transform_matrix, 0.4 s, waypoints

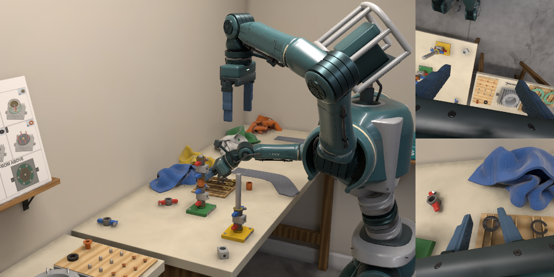R 672 -223 880, 77 27 -57, 32 -95 -1, 43. L 287 302 1308, 0 0 -100, 0 100 0, 110. Base. Camera -212 1429 1605, 44 -85 -29, -89 -46 0
right matrix: 0.547 0.322 0.772 0.672 0.175 -0.947 0.271 -0.223 0.818 -0.013 -0.575 0.880; gripper: 0.043
left matrix: -1.000 -0.002 0.001 0.287 -0.002 1.000 -0.001 0.302 -0.001 -0.001 -1.000 1.308; gripper: 0.110
base: 0.000 0.000 0.000

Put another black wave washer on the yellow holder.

right matrix: 0.550 0.306 0.777 0.676 0.167 -0.952 0.257 -0.226 0.819 -0.012 -0.574 0.875
left matrix: -1.000 -0.002 0.001 0.286 -0.002 1.000 -0.001 0.302 -0.001 -0.001 -1.000 1.308
